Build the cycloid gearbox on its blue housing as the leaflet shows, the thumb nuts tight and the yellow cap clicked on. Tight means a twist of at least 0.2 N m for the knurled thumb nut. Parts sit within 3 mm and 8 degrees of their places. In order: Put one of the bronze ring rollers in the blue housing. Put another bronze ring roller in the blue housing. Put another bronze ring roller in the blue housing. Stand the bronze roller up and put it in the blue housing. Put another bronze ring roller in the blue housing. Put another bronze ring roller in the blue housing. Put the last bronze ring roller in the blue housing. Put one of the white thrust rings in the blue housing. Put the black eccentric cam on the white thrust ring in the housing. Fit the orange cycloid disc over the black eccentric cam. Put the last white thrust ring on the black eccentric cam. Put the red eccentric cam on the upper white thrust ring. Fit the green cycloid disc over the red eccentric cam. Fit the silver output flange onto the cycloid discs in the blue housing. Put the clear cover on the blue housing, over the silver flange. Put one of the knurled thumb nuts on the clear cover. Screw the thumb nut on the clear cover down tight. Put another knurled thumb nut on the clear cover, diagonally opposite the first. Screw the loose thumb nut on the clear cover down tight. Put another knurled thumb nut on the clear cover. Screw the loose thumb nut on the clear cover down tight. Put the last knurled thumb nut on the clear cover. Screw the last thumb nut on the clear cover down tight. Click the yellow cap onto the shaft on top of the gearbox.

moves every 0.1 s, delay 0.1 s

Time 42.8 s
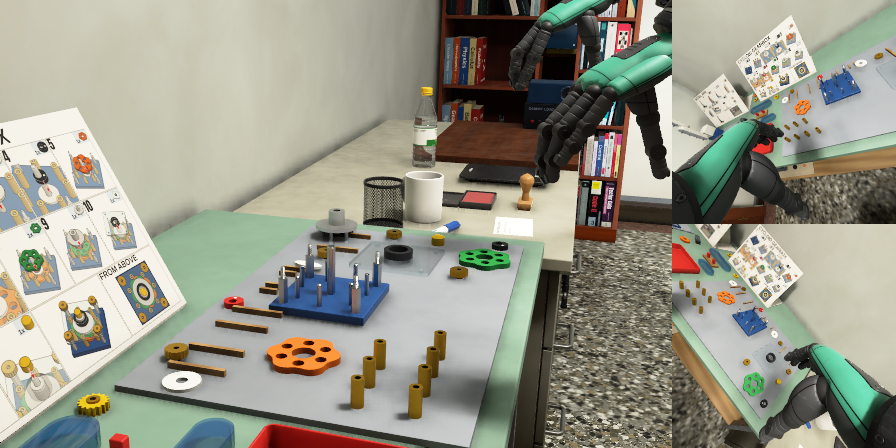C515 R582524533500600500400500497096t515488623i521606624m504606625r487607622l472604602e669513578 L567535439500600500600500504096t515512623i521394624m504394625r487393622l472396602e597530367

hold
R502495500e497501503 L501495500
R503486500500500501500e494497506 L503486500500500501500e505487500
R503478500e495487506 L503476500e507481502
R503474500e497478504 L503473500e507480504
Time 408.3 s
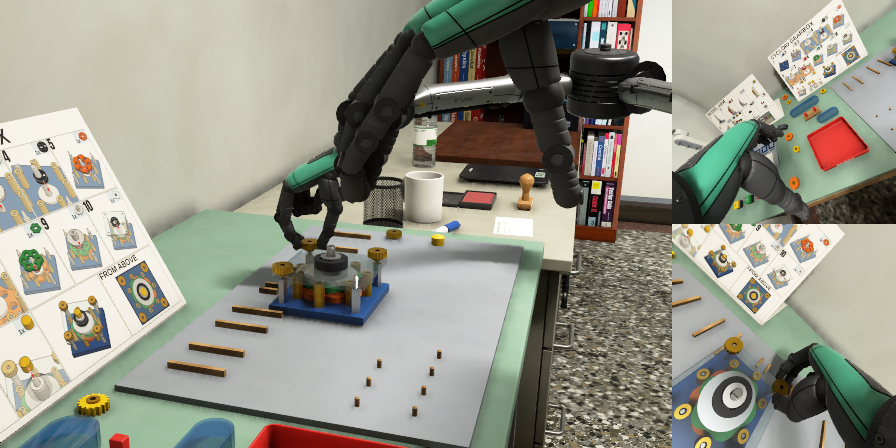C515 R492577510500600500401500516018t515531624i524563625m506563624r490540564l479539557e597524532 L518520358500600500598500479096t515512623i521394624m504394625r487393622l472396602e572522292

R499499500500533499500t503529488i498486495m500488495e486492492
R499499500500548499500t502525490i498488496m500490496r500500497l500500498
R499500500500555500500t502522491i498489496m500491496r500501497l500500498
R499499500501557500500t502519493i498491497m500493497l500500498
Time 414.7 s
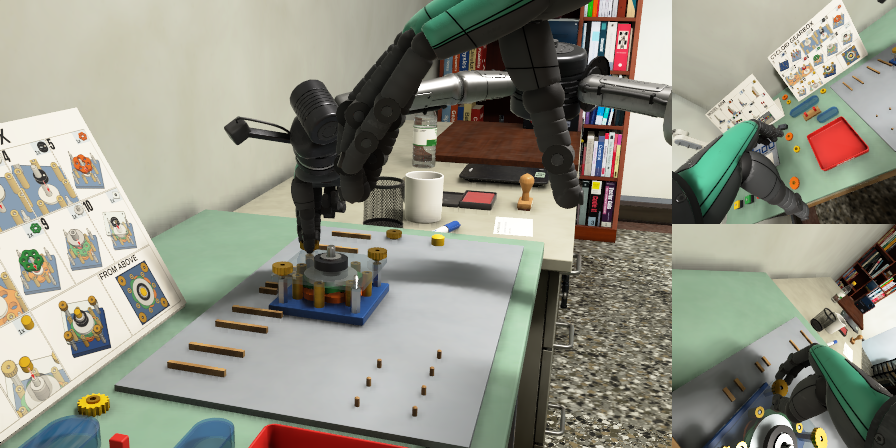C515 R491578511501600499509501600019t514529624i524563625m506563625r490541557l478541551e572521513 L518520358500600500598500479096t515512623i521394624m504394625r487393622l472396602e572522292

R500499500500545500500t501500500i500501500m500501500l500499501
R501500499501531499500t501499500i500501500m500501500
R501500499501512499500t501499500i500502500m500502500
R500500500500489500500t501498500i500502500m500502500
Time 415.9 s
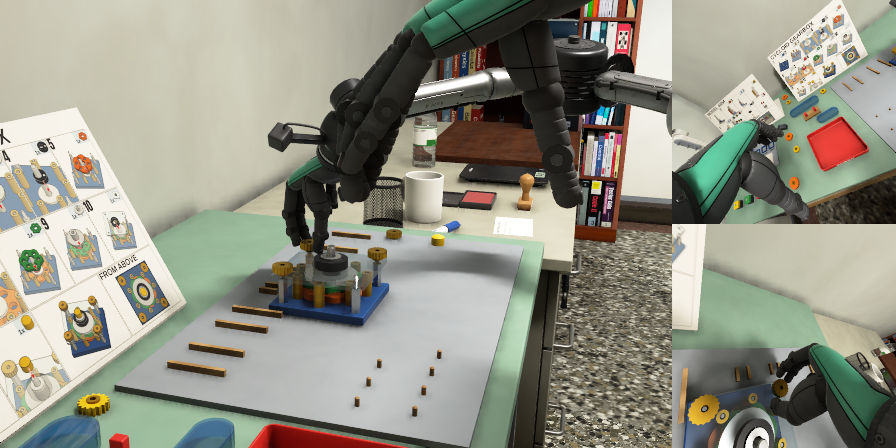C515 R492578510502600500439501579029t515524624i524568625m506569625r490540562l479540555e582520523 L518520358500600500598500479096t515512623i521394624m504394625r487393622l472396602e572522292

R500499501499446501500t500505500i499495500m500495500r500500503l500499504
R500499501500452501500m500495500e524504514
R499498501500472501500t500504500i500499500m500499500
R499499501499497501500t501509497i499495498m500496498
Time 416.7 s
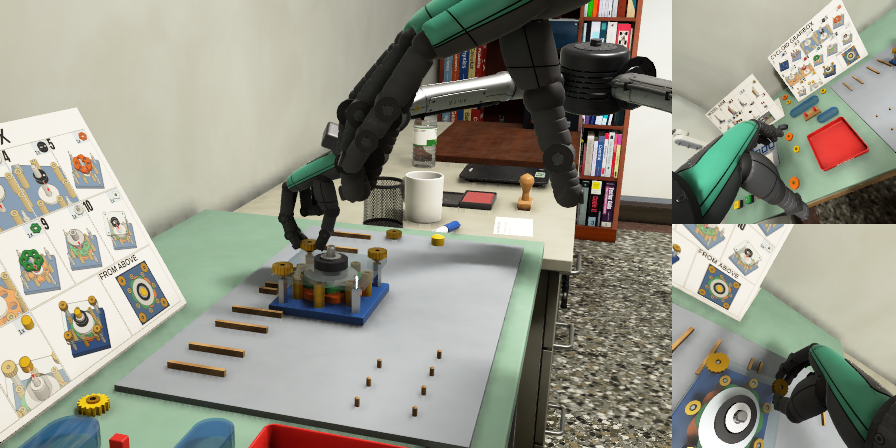C515 R492578510501600499418501557017t515531623i524563625m506563625r490540564l479540558e592522530 L518520358500600500598500479096t515512623i521394624m504394625r487393622l472396602e572522292

R499499500501557500500t504531487i497484494m500485493r500500497l500500498
R499499500501557500500t504528489i497486495m500487495r500500497l500500498
R499499500500557500500t504524491i498489496m500490496r500500497l500501498
R500499500500555499500t502516495i499493498m500493497r500500498l500500499
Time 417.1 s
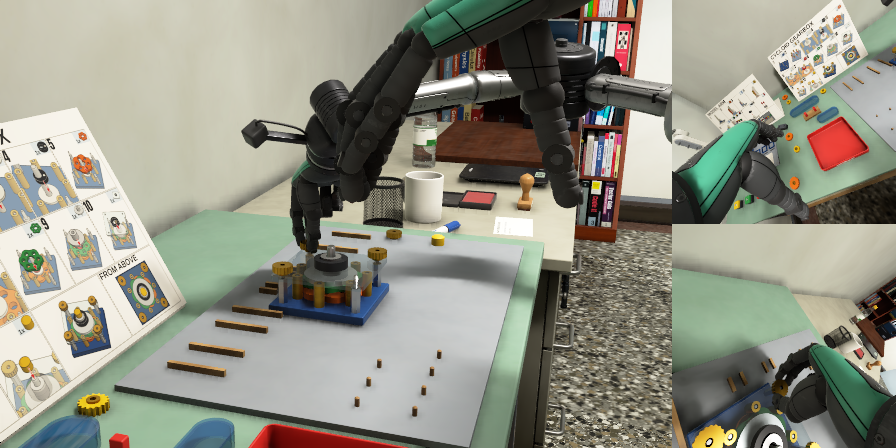C515 R491578510501600499486501599017t514530624i524562625m505563625r490540560l479540555e577521518 L518520358500600500598500479096t515512623i521394624m504394625r487393622l472396602e572522292

R500499500501551499500t501505499i500498499m500498499r500500501l500500501
R500499500501546499500t500499500i500501500m500500499
R500499499500534500500i500501500m500501500
R501499499500516500500t501499500i500502500m500501500
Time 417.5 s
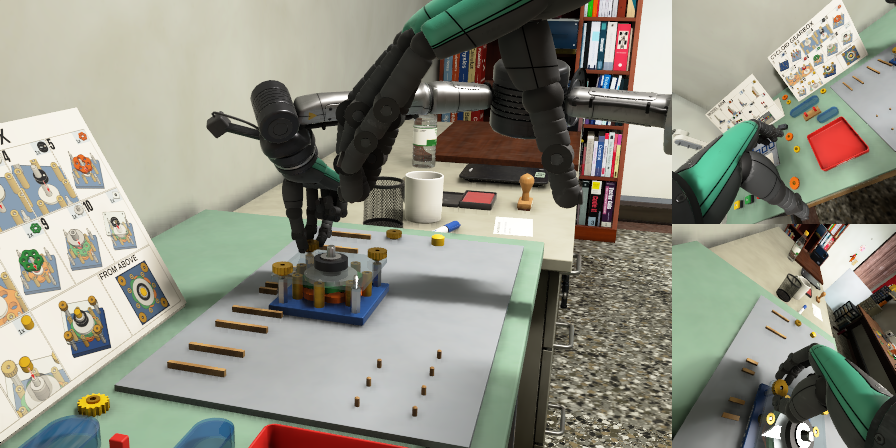C515 R491578511501600499553501585021t513528624i524564625m505564625r490540561l478540555e563525500 L518520358500600500598500479096t515512623i521394624m504394625r487393622l472396602e572522292

R501499500500493500500t501498500i500502500m500501500
R501499500500472500500t501496500i500503500m500503500
R501500500500460500500m500503499
R501500500500452500500i500501500
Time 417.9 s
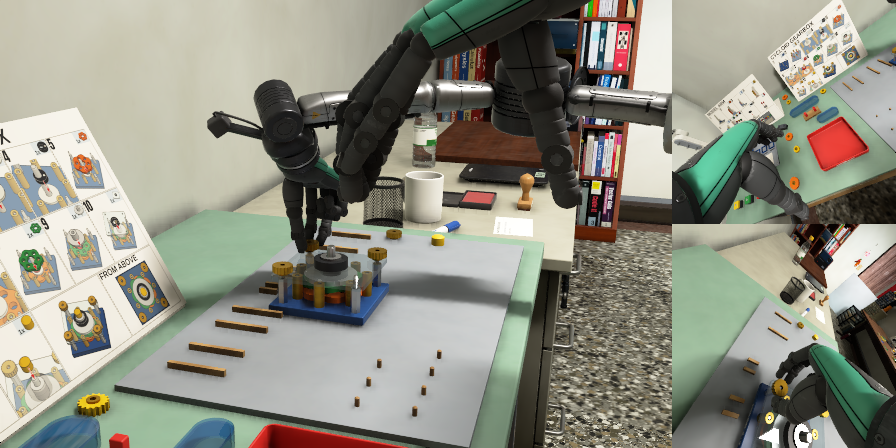C515 R491577511501600499536501593026t514526624i524567625m505567625r490540561l478540555e563524502 L518520358500600500598500479096t515512623i521394624m504394625r487393622l472396602e572522292

R500500500500447500500i500501500r500500502l500500501
R501499500500445500500m501500501r500500503l500500502
R501500499499445500500m501500501r500501503
R500499499499445500500r500500502l500500502
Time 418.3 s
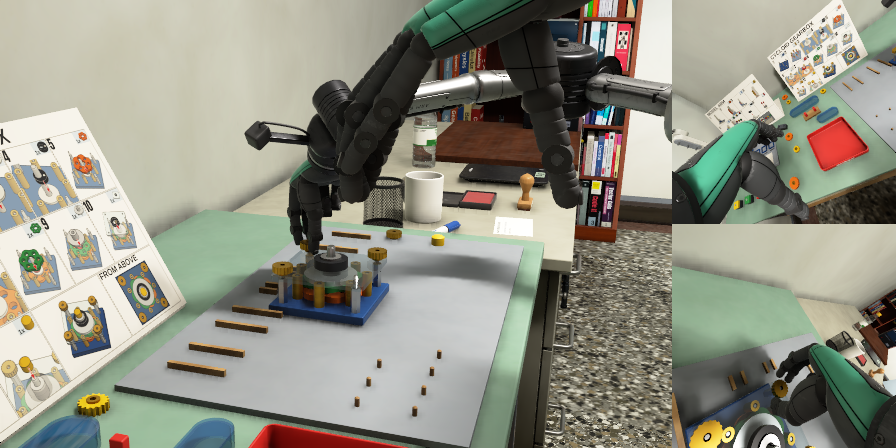C515 R491578511502600500460501592029t514524624i524568625m506569625r491540563l478540557e577521519 L518520358500600500598500479096t515512623i521394624m504394625r487393622l472396602e572522292

R500499500499445501500t501502500i500497500m500498500r500500503l501499503
R500499501499446501500t501504500i500495500m500495500
R501500501499449501500m500495500
R500499501500467501500t500504500i499496500m500496500
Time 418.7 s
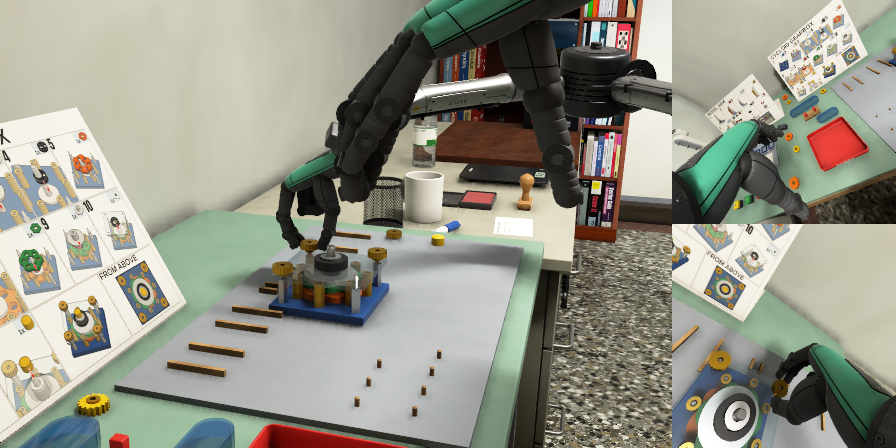C515 R492577510501600501407501536024t515527624i524565625m506566625r491540566l479539560e593523530 L518520358500600500598500479096t515512623i521394624m504394625r487393622l472396602e572522292

R499499501499487501500t500503500i499500500m500500499
Rt500504499i499497499m500497499
Rt502520494i499490497m500490496r499500498l500500498
Rt503533486i498483494m499484493r500500497l500500497
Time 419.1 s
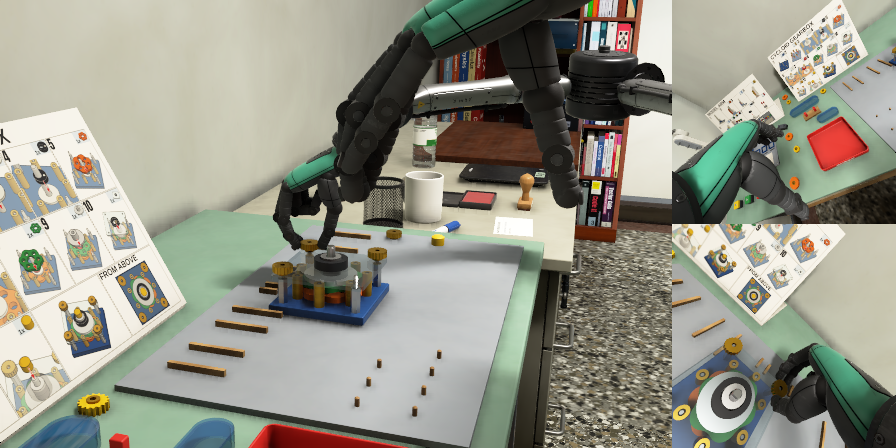C515 R491577510500600500401500516021t515528624i523564625m506564625r491540566l479539560e597524532 L518520358500600500598500479096t515512623i521394624m504394625r487393622l472396602e572522292

Rt504535485i498483494m499484493
Rt503533486r500500497l501500497
R500500501t503530488i497486495m500486494r500500497
Rt503526490i497488496m500488495l501501498
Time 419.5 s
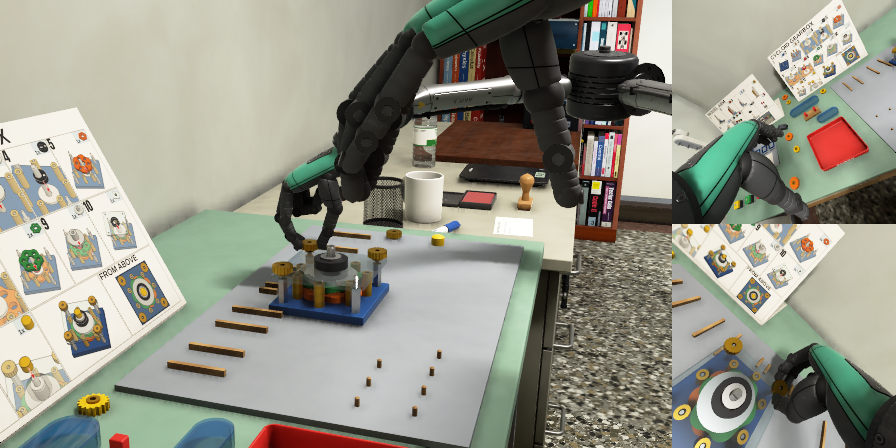C515 R492577510500600500401500516017t515530624i525561625m505562625r490540563l479539556e597524532 L518520358500600500598500479096t515512623i521394624m504394625r487393622l472396602e572522292

Rt502522492i497490497m500490496r500500497l500500498
Rt502518494i498492497m500492497l500500498
Rt501515496i498493498m500493498r500500497l500500498
R500501500500510500500t501512496i499494498m500495498r500501497l500501498
R500501500500532499500t501512497l500501498
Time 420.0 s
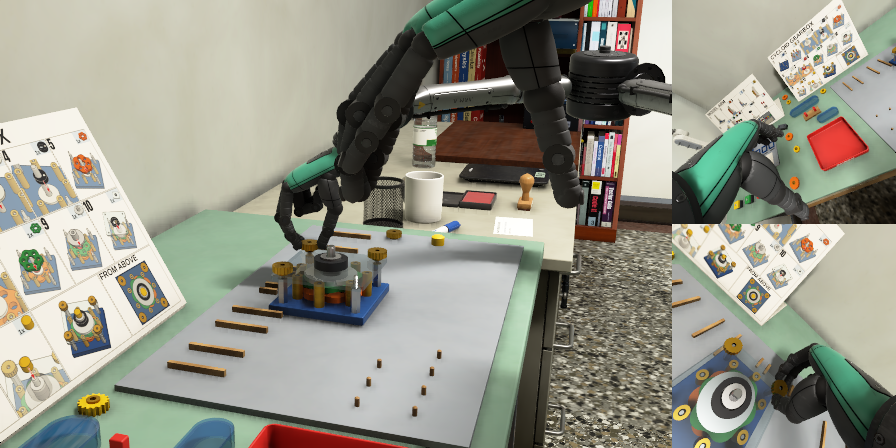C515 R492577510500600500401500516018t515529624i524562625m506562625r491540559l479540554e597524532 L518520358500600500598500479096t515512623i521394624m504394625r487393622l472396602e572522292

R500501500500549499500
R499501500501555500500t501515496i499492498m500493498r499501499l500501499
R500501500501556500500t502519494i498491497m500491497
R500501500501557499500t502520494r499501499l500501499
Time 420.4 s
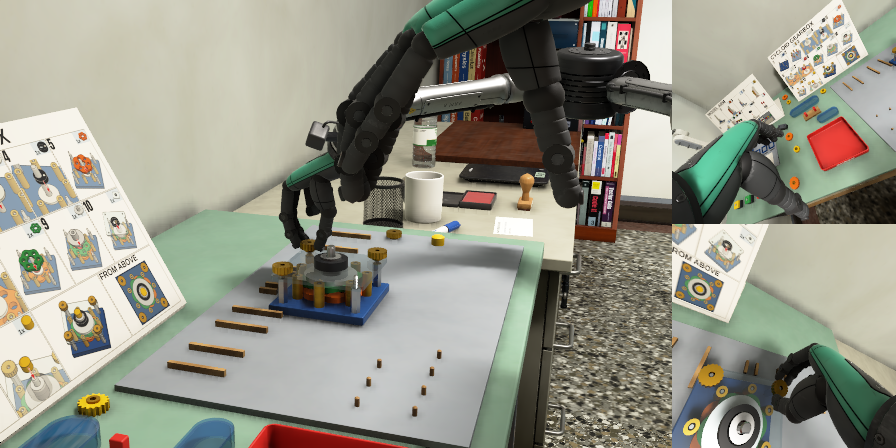C515 R491578510501600499428501569019t515529624i524562625m506563625r490541557l479541552e588523528 L518520358500600500598500479096t515512623i521394624m504394625r487393622l472396602e572522292

R500501500500557499500t502519494r500502499
R500500500500556499500t502518495i499493498m500493497
R500500499501554499500t501510498i499496499m500496499r500501500
R500501499501549499500t500501500i500499500m500499500r500499501e469501453
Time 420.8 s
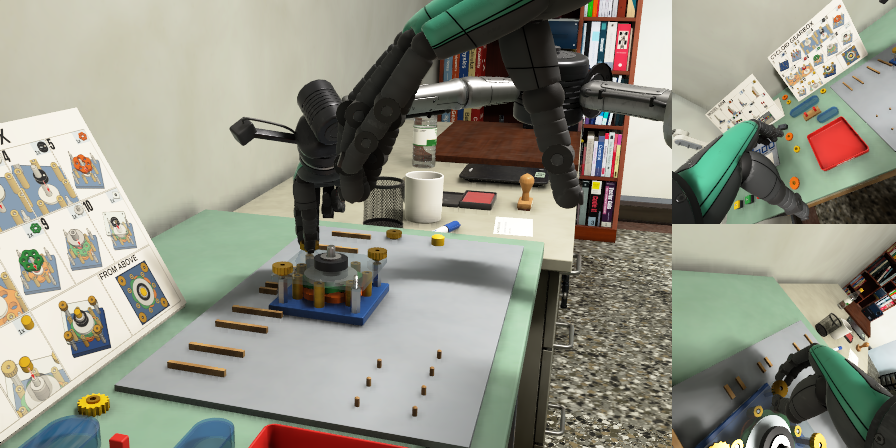C515 R491578511500600499502501600018t514529624i524561625m506562625r490543556l478542551e572524513 L518520358500600500598500479096t515512623i521394624m504394625r487393622l472396602e572522292

R500501499500544499500t501499500i500501500m500501500
R500500499500528500500t501498500i500501500m500501500r500499500
R500500499500509500500t501498500i500502500m500502500
R501500500500486500500t500497500i500502500m500502500
